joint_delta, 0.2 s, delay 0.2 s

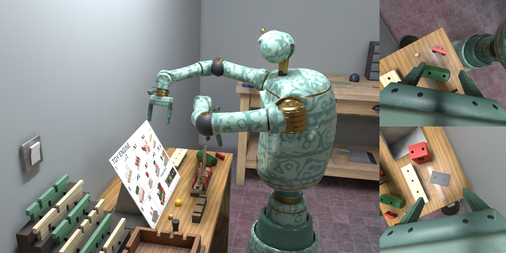R joints 110 36 -114 64 -80 78 -70, 629 -243 175, 11 32 -94, 93 -36 -1, 94. L joints 89 -3 -91 87 -110 90 -78, 348 -138 116, -27 -22 -94, -65 76 1, 82. Torso joints 315. Base. Camera 353 1619 843, 6 -93 -35, -100 -7 1

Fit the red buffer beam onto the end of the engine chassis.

L448419452410487457457500 B500500500
